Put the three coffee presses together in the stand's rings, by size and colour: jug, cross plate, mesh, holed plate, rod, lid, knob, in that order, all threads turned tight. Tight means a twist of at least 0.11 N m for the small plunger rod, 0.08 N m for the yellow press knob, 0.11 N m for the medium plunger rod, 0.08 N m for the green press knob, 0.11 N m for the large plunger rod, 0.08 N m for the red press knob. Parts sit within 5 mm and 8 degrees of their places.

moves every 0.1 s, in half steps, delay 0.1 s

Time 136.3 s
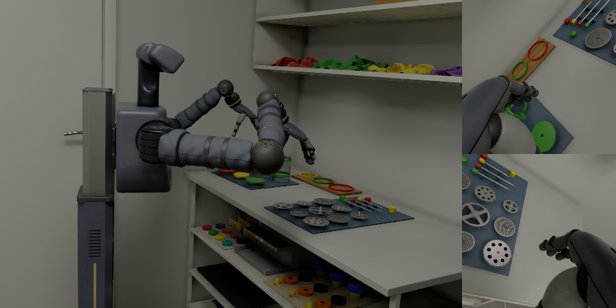C511 R556579647500600500598500522096t515488623i521606624m504606625r487607622l472604602e527563567 L521577769500600500402500478096t515512623i521394624m504394625r487393622l472396602e437577786

hold
R500496500 L500496500
R500484500e500484500 L500484500e500484500
R500468500e500468500 L500468500e500466500
R500454500e500456500 L500454498e502458500
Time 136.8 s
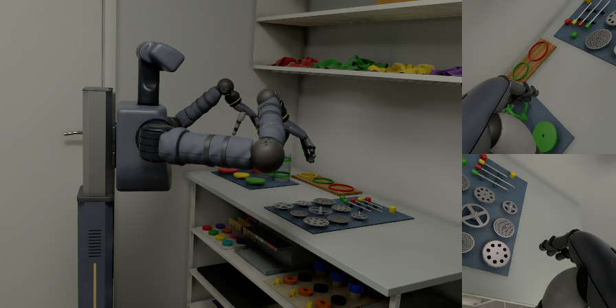C511 R556576647500600500598500522096t515488623i521606624m504606625r487607622l472604602e527561567 L521575770500600500402500478096t515512623i521394624m504394625r487393622l472396602e438576786

R498446499e500452502 L498446499e508454498
R498448499e500452502 L500448500e504454499
R500456500e500454500 L500454500e500454500
R500456502e500454500 L500456500e500456500
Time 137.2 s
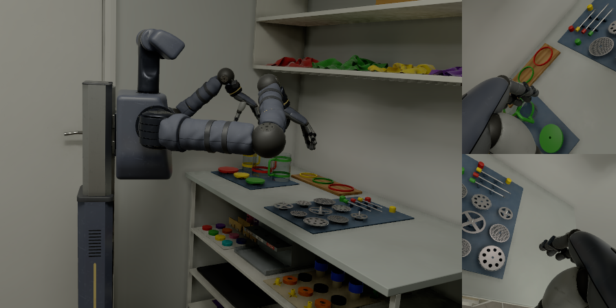C511 R555565647500600500598500522096t515488623i521606624m504606625r487607622l472604602e528551567 L521563769500600500402500478096t515512623i521394624m504394625r487393622l472396602e438566786

R500456500e500456500 L500456500e500456500
R500456500e500458500 L500456500e498456500
R500462500e500460498 L500462500e494456501
R500476500e499470496 L500476500e490466502
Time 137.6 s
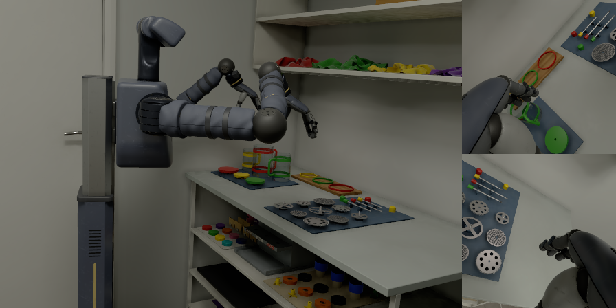C511 R556555647500600500598500522096t515488623i521606624m504606625r487607622l472604602e528541567 L521554769500600500402500478096t515512623i521394624m504394625r487393622l472396602e438557786

hold
hold
L500500500
hold
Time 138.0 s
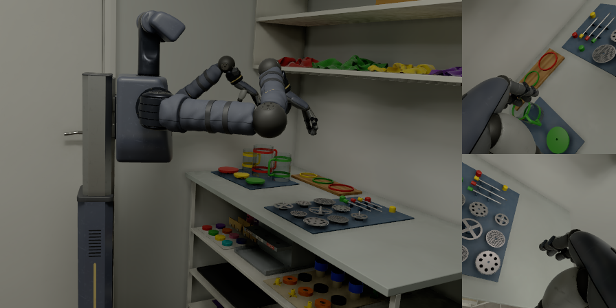C511 R556554647500600500598500522096t515488623i521606624m504606625r487607622l472604602e527537567 L521552770500600500402500478096t515512623i521394624m504394625r487393622l472396602e437552786

hold
R495504479500504500500e491490480 L497512486500496500500
R492512457500508500500e481488453 L494528473500492500500
R488522433500510500500e468498436 L488542458500488500500e487512499
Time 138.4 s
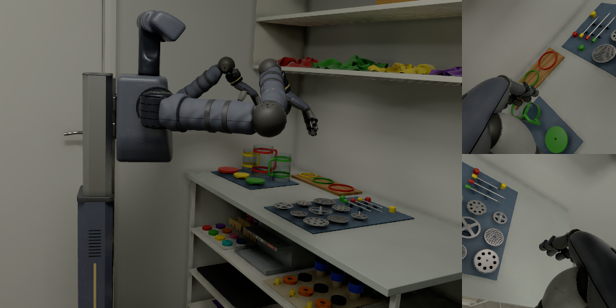C511 R555555644500600500598500520096t515488623i521606624m504606625r487607622l472604602e527537565 L521554768500600500403500476096t515512623i521394624m504394625r487393622l472396602e437552786

R484528415500514500500 L486550450500486500500
R483532403500518500500 L488554449500486500500
R484532397500518500500 L491550455500486500500
R481536394500518500500 L491540463500490500500
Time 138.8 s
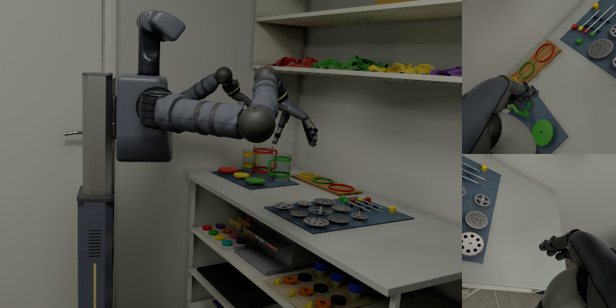C511 R552561625500600500600500509096t515488623i521606624m504606625r487607622l472604602e518538549 L518565758500600500406500466096t515512623i521394624m504394625r487393622l472396602e434555786

R479536394500518500500 L492526473500492500500
R481536394500520500500 L495512487
R481534395500520502500
R481534395499518502500
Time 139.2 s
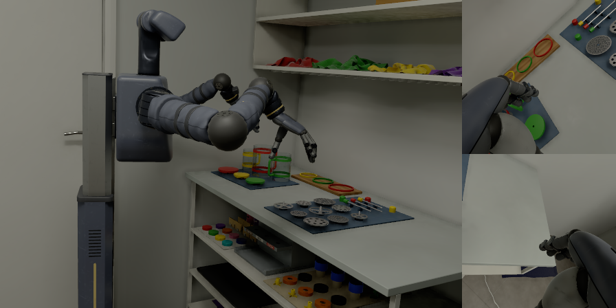C511 R549569602501600501600499494096t515488623i521606624m504606625r487607622l472604602e500541530 L517570753500600500408500461096t515512623i521394624m504394625r487393622l472396602e435558785

R481534395498518500500
R481536394500518500500 L500500500
R481534395500518500500
R484530407500516500500
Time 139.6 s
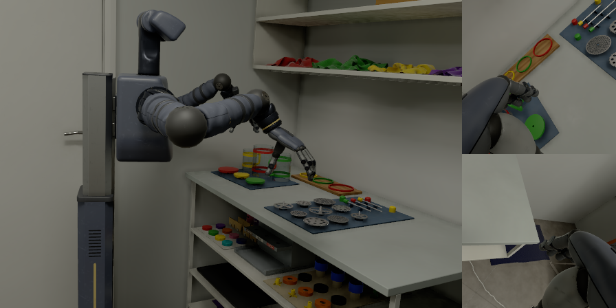C511 R545577578500600500598500481096t515488623i521606624m504606625r487607622l472604602e477538518 L517570753500600500408500461096t515512623i521394624m504394625r487393622l472396602e435558785

R486526423500514500500
R490520443498512500500
R495514460498508500500
R497506480
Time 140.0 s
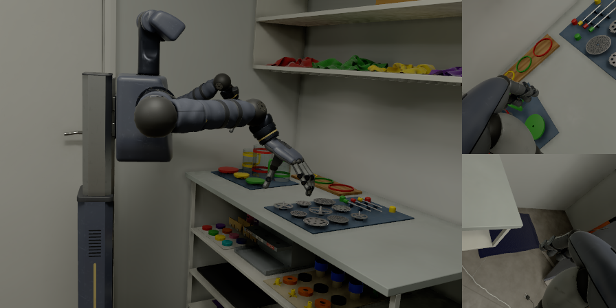C511 R542582563500600500596500471096t515488623i521606624m504606625r487607622l472604602e461533514 L517570753500600500408500462096t515512623i521394624m504394625r487393622l472396602e435558785

R498502492
R500500500
hold
hold
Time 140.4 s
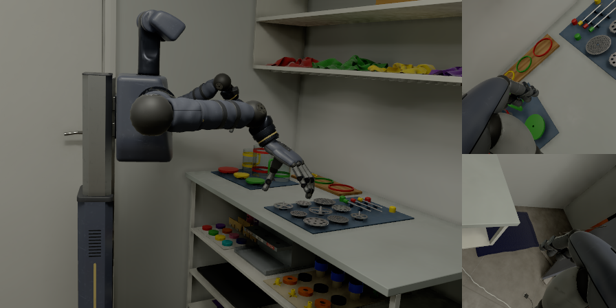C511 R542583561500600500596500470096t515488623i521606624m504606625r487607622l472604602e458532514 L517570753500600500408500462096t515512623i521394624m504394625r487393622l472396602e435558785

hold
B500500499
B500500495
B500500490
B500500484
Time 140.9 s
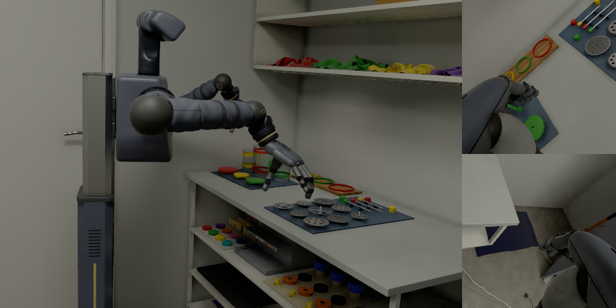C511 R541582560500600500595500470096t515488623i521606624m504606625r487607622l472604602e458532513 L518570752500600500407500462096t515512623i521394624m504394625r487393622l472396602e436558785

B500500479
R498500499 B500500474
B500500470
B500500465
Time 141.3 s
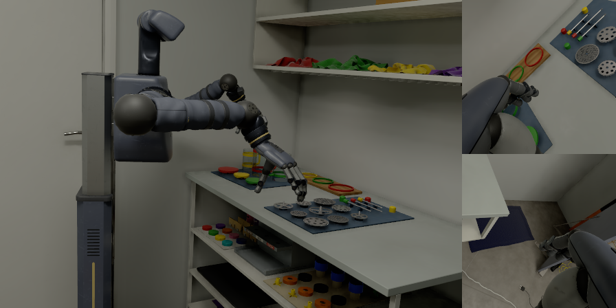C511 R535582552500600500593500463096t515488623i521606624m504606625r487607622l472604602e450532511 L525570745500600500405500469096t515512623i521394624m504394625r487393622l472396602e444558784

L501500498 B500500460
R500500498 B500500455
B500500451
B500500447
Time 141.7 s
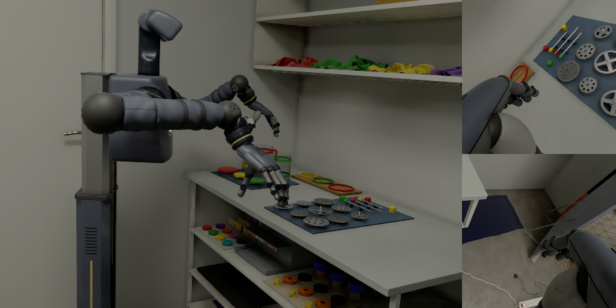C511 R522583538500600500588500452096t515488623i521606624m504606625r487607622l472604602e433532509 L537570731500600500402500481096t515512623i521394624m504394625r487393622l472396602e461558780

B500500443
B500500439
B500500435
R500500498500502500500 B500500432
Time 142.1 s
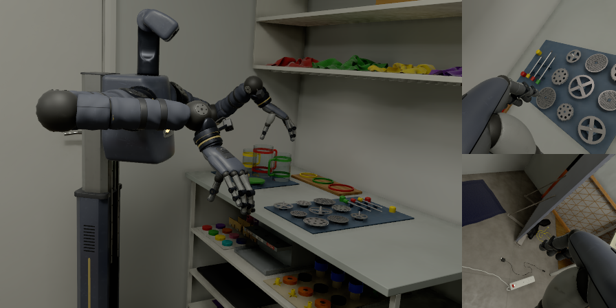C511 R501583522500600500578500437096t515488623i521606624m504606625r487607622l472604602e409532509 L550570709500600500400500499096t515512623i521394624m504394625r487393622l472396602e483558771

R498500499 B500500429
B500500426
B500500423
B500500421
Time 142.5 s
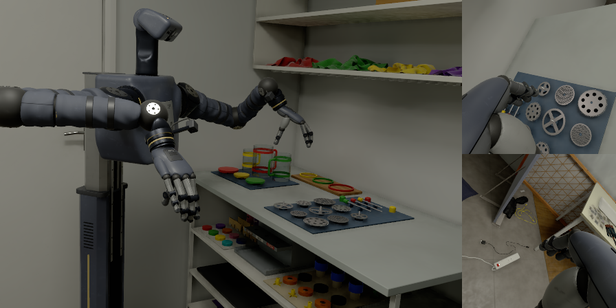C511 R472583507500600500561500421096t515488623i521606624m504606625r487607622l472604602e380532515 L560570679500600500402500521096t515512623i521394624m504394625r487393622l472396602e508558755

L500500498500502500500 B500500419
B500500418
B500500416
B500500415
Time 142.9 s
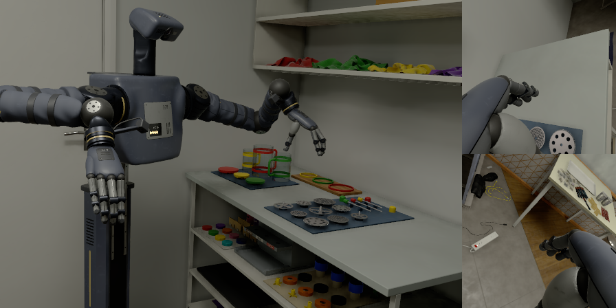C511 R436583499500600500540500408096t515488623i521606624m504606625r487607622l472604602e349532529 L564570643500600500411500545096t515512623i521394624m504394625r487393622l472396602e532558730

B500500414
B500500414
B500500414
B500500414
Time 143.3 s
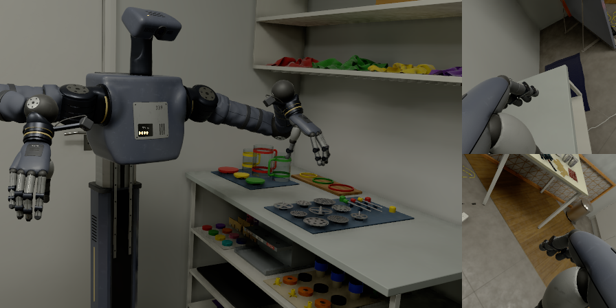C511 R397583500500600500515500401096t515488623i521606624m504606625r487607622l472604602e321532551 L558570606500600500425500567096t515512623i521394624m504394625r487393622l472396602e550558698

B500500414
B500500415
B500500416
B500500418
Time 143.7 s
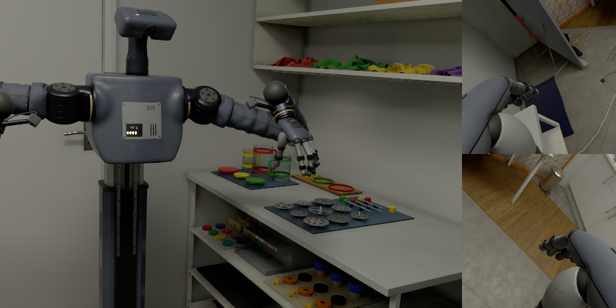C511 R360583511500600500489500401096t515488623i521606624m504606625r487607622l472604602e299532580 L543570572500600500445500584096t515512623i521394624m504394625r487393622l472396602e558558663

B500500420
B500500422
B500500424
B500500427
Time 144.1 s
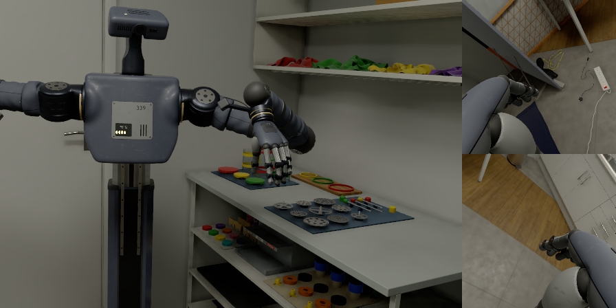C511 R329583530500600500465500406096t515488623i521606624m504606625r487607622l472604602e287532612 L522570545500600500467500594096t515512623i521394624m504394625r487393622l472396602e558558629

B500500431
B500500434
B500500437
B500500440
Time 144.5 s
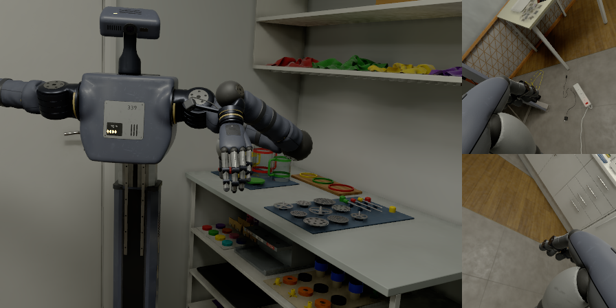C511 R307583551500600500446500416096t515488623i521606624m504606625r487607622l472604602e282532641 L498570526500600500487500599096t515512623i521394624m504394625r487393622l472396602e551558600

L502498501 B500500444
B500500449
R502500500 B500500453
B500500458
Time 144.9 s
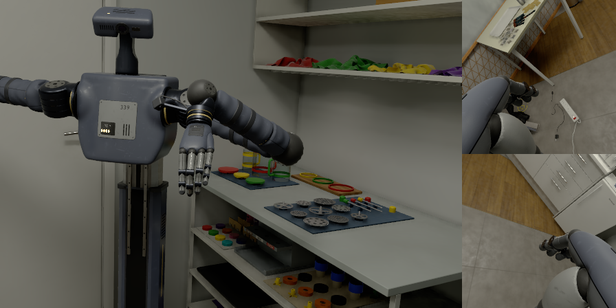C511 R292583572500600500433500426096t515488623i521606624m504606625r487607622l472604602e284532665 L477570515500600500504500600096t515512623i521394624m504394625r487393622l472396602e542558579

B500500462
L502502500500498500500 B500500467
R500498498 B500500471
B500500477
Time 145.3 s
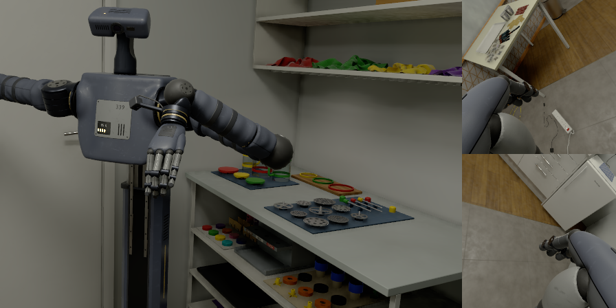C511 R285583586500600500425500434096t515488623i521606624m504606625r487607622l472604602e287532681 L462570509500600500514500599096t515512623i521394624m504394625r487393622l472396602e533558565

B500500482
R501500498500498500500 L502498501 B500500487
B500500492
R502500500 B499500497
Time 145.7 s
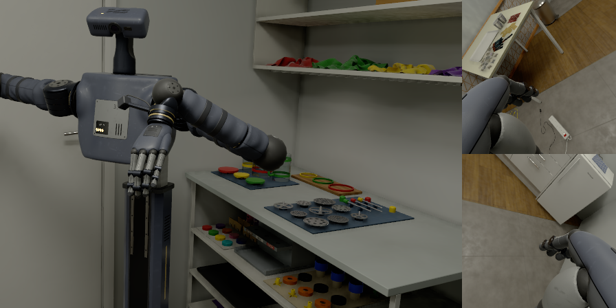C511 R282582593500600500422500437096t515488623i521606624m504606625r487607622l472604602e289532689 L455570508500600500519500598096t515512623i521394624m504394625r487393622l472396602e528558558

B492500500
B480500501
B467500501
B456500500
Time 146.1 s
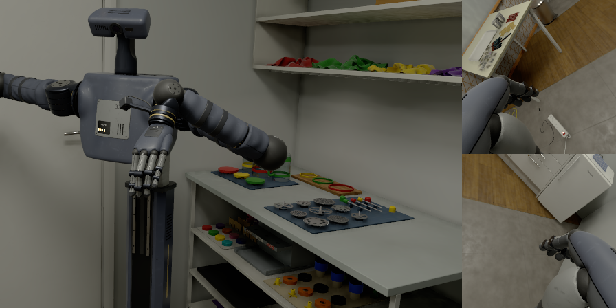C511 R284583597500600501422501437096t515488623i521606624m504606625r487607622l472604602e290532693 L457571512500600501519499598096t515512623i521394624m504394625r487393622l472396602e529558561

B447500500
L501498504 B441500500
B438500500
B438500500
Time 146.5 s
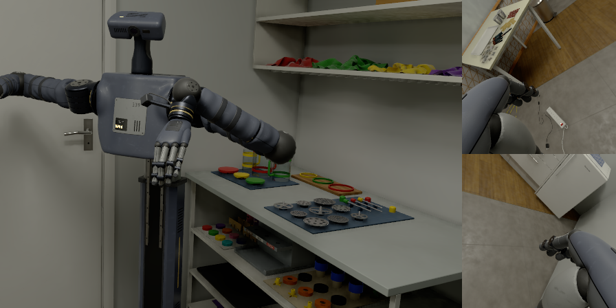C511 R293583620500600500422500437096t515488623i521606624m504606625r487607622l472604602e298532713 L466570535500600500519500598096t515512623i521394624m504394625r487393622l472396602e537558582

B440500500
B445500500
B454500500
B464500500
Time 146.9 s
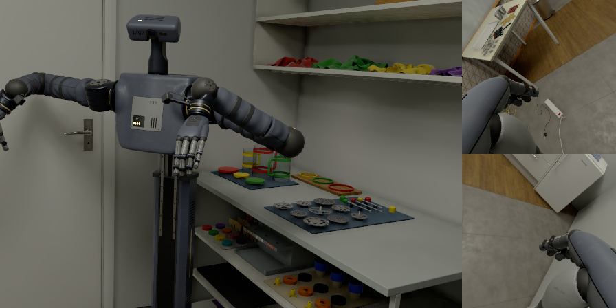C511 R302582645500600500422500437096t515488623i521606624m504606625r487607622l472604602e308532738 L475570559500600500519500598096t515512623i521394624m504394625r487393622l472396602e546558606

B476500500
B489500500
B498500502
B501500507
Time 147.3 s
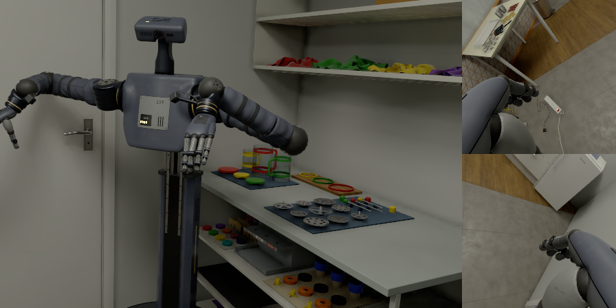C511 R305582653500600500422500437096t515488623i521606624m504606625r487607622l472604602e312532748 L478570567500600500519500598096t515512623i521394624m504394625r487393622l472396602e550558617

B501500514
B500500521
L505498503 B500500527
B500500532
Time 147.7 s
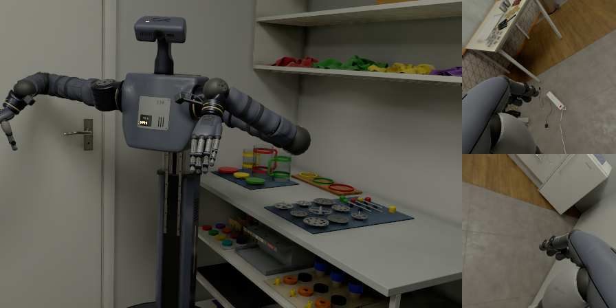C511 R307583646500600500425500433096t515488623i521606624m504606625r487607622l472604602e310532743 L484570568500600500515500599096t515512623i521394624m504394625r487393622l472396602e553558621

R501500498 B500500538
L500502500 B500500543
B500500548
B500500553
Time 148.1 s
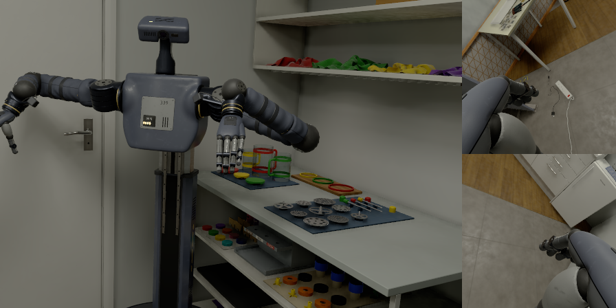C511 R316583629500600500434500425096t515488623i521606624m504606625r487607622l472604602e307532728 L501570574500600500503500600096t515512623i521394624m504394625r487393622l472396602e563558634

R502500500 B500500558
B500500563
R500500498 L502500500 B500500567
B500500570
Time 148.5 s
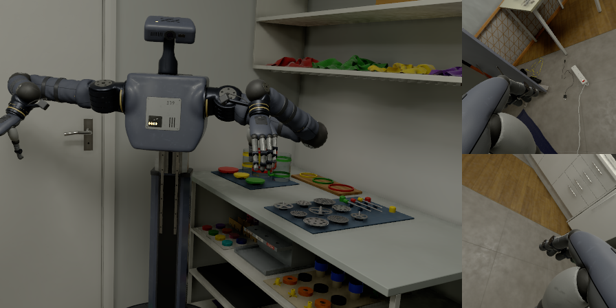C511 R332583607500600500449500414096t515488623i521606624m504606625r487607622l472604602e305532703 L524570587500600500484500599096t515512623i521394624m504394625r487393622l472396602e573558656

B500500573
B500500576
B500500579
B500500581
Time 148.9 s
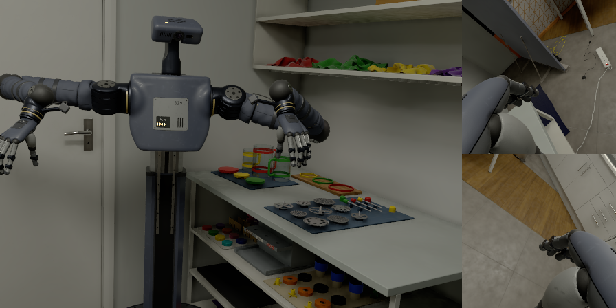C511 R357583585500600500469500405096t515488623i521606624m504606625r487607622l472604602e309532673 L549570608500600500463500593096t515512623i521394624m504394625r487393622l472396602e581558686

B500500583
B500500584
B500500585
B500500585
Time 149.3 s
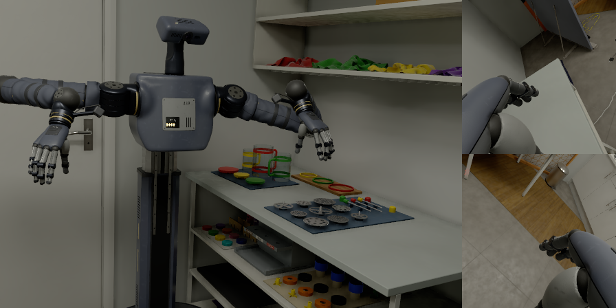C511 R390583567500600500494500400096t515488623i521606624m504606625r487607622l472604602e321532640 L570570638500600500441500580096t515512623i521394624m504394625r487393622l472396602e582558721

B500500585
B500500585
B500500584
B500500582
